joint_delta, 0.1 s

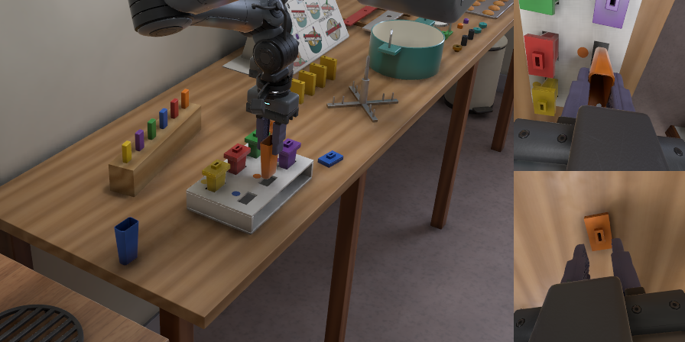R joints 71 34 -120 91 -50 -16 52, 402 -209 68, 0 0 -100, 100 7 0, 30. L joints 67 19 -112 114 -71 -32 91, 257 68 137, 0 0 -100, -100 5 0, 25. Torso joints 744. Base. Camera -379 1350 969, 39 -75 -53, -88 -48 4

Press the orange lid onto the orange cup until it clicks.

R499499500498501500499500 L491501496486513494483498 B500500500
